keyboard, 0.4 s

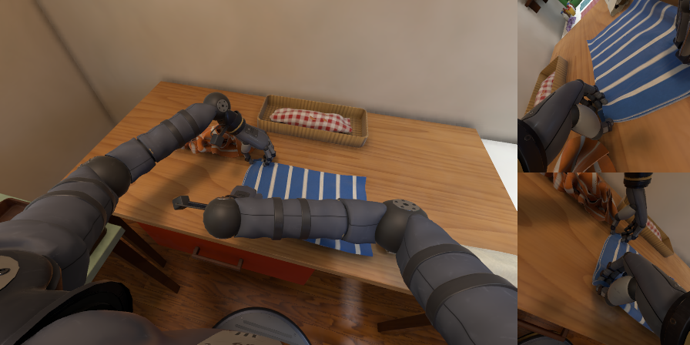R -50 552 291, 0 100 2, 25 -2 97, 1, tips 17 42 122, 22 58 125, 4 58 125, -13 54 121, -27 56 109. L -6 553 478, 2 100 0, -99 2 11, 30, tips 16 -28 123, 21 -73 125, 4 -74 124, -13 -71 122, -28 -73 110. Base. Head 15 52. Camera 1407, 0 79 62, 100 0 0

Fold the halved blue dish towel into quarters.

R> x1 L> d2 s1 x10 thumb -1 2 1 index 0 2 0 middle 0 2 0 ring 0 5 0 little 1 5 0
